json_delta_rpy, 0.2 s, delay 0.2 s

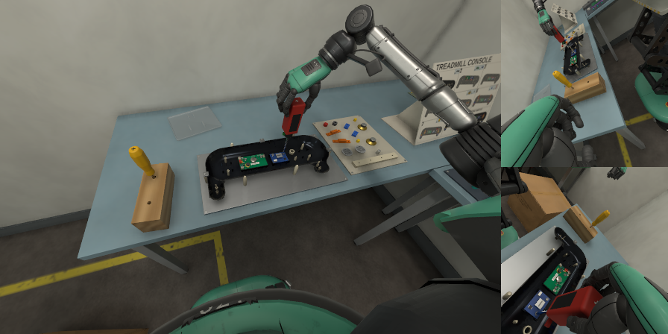R 524 -269 206, 15 -1 -99, -6 100 -2, 35, tips 21 21 124, 21 72 126, 4 72 126, -12 68 121, -28 68 109. L 344 459 222, -1 0 -100, -26 97 0, 16, tips 17 -25 107, 17 -68 108, 6 -43 74, -10 -41 66, -21 -39 59. Base. Head -15 47. Camera 120 -22 515, 59 -17 -79, -25 -97 2

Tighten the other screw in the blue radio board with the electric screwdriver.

{"right": {"position": {"x": -1.1, "y": 21.8, "z": -0.3}, "rotation": {"roll": 0.0, "pitch": -0.3, "yaw": -0.1}, "grip": 0.21}}
